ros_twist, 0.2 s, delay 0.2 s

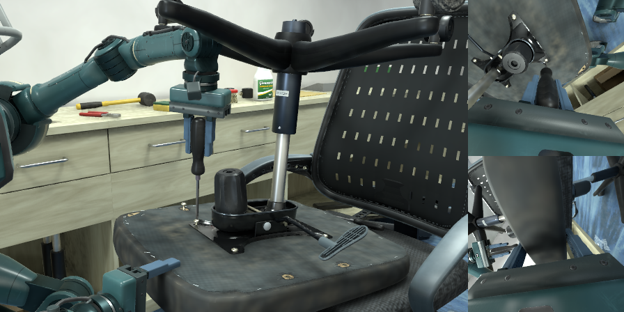R 512 -163 609, 55 83 -9, -8 -6 -100, 73. L 537 38 804, -7 12 -99, -97 23 9, 30. Camera 667 -841 988, -7 97 -22, 100 7 -1

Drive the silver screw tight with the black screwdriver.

right_twist: {linear: {x: 0.000, y: 0.000, z: 0.000}, angular: {x: 0.00, y: 0.00, z: 0.00}}
right_gripper: {position: 0.063}
left_twist: {linear: {x: 0.000, y: -0.002, z: -0.001}, angular: {x: -0.14, y: 0.25, z: -2.08}}
left_gripper: {position: 0.000}
